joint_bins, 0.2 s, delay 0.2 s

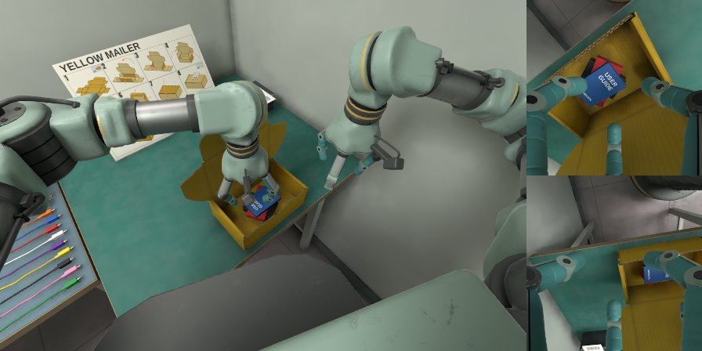R joints 72 61 -61 133 138 -131 44, 369 -286 1006, 4 2 -100, 31 95 3, 71, tips 0 -43 147, 38 22 147, -38 22 147. L joints 87 0 -93 96 116 -103 55, 420 -103 941, 3 -4 -100, -30 95 -5, 67, tips 0 41 146, 36 -21 147, -36 -21 147. Torso joints 391. Base. Head -19 52. Camera 97 -30 1419, 59 -20 -79, -32 -95 0

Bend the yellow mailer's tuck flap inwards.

144 106 119 107 129 129 164 90 128 128 127 127 127 126 129 128 126 129 154 143 147 134 125 101 90 128 130 128 130 126 128 126 126 128 128 128 128 128 128 128
